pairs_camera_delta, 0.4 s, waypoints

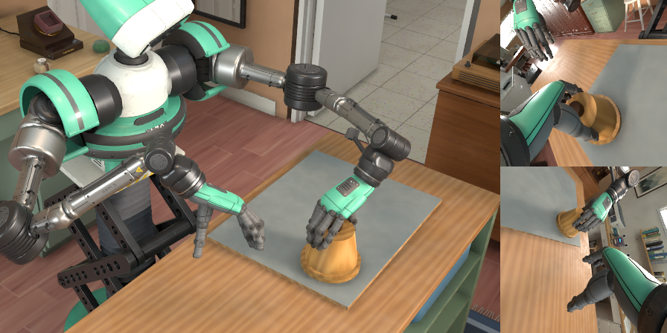R -43 147 1292, 8 97 25, 96 -15 26, 93, tips 15 -8 124, 21 98 127, 4 102 125, -12 102 122, -27 100 104. L 170 136 1444, -3 84 55, 89 -23 40, 83, tips 15 2 126, 21 -96 126, 5 -97 125, -12 -95 122, -27 -95 107. Base. Camera 1877, 3 -83 -55

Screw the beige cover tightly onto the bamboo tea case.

R: position x=+1 y=+1 z=-1 rotation rx=+0.1 ry=+0.0 rz=+0.0 grip=+1 thumb thumb_x=+0 thumb_y=+0 thumb_z=+0 index index_x=+0 index_y=+4 index_z=-1 middle middle_x=+0 middle_y=+0 middle_z=+0 ring ring_x=+0 ring_y=+0 ring_z=+0 little little_x=+0 little_y=+1 little_z=+0 | L: position x=+1 y=+4 z=+0 rotation rx=-0.2 ry=-0.3 rz=+0.3 grip=-2 thumb thumb_x=+0 thumb_y=+1 thumb_z=+0 index index_x=+0 index_y=-1 index_z=+0 middle middle_x=+0 middle_y=-1 middle_z=+0 ring ring_x=+0 ring_y=-1 ring_z=+0 little little_x=+0 little_y=+0 little_z=+0 | base forward=+0 left=+0 turn_left=+0.0
